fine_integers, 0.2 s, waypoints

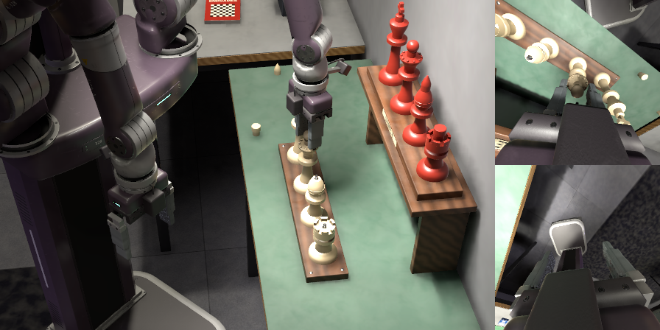R 315 -152 202, 0 0 -100, 0 -100 0, 94. L 353 277 163, 0 0 -100, -92 40 0, 39. Base. Camera 1049 -726 1163, -49 57 -66, 77 64 -2
31522,-15176,20182,31412,4,-32,9400,35305,27749,16320,-17217,26231,22,3924,0,0,0

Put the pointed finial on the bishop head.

31531,-15169,20179,31409,3,-33,9400,35304,27784,16533,-17209,26236,20,3925,9,-5,-3
